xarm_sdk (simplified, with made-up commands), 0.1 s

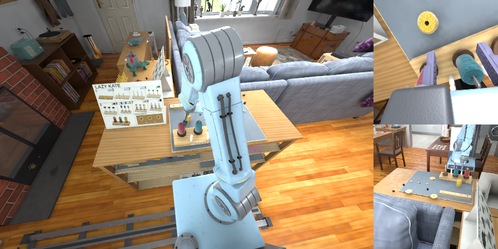R 523 64 162, 36 -10 -93, -23 -97 1, 59. Base. Head -10 52. Camera 14 171 717, 61 -11 -79, -17 -98 0
arm.set_servo_cartesian([523.3, 64.2, 161.9, 179.3, -21.8, -13.1])
arm.set_gripper_position(694)
base.move(0.0, 0.0, 0.0)
head.move(-10.1, 51.9)

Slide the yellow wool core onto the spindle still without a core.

arm.set_servo_cartesian([534.7, 70.6, 155.3, 179.9, -16.3, -5.3])
base.move(0.0, -0.1, 0.0)
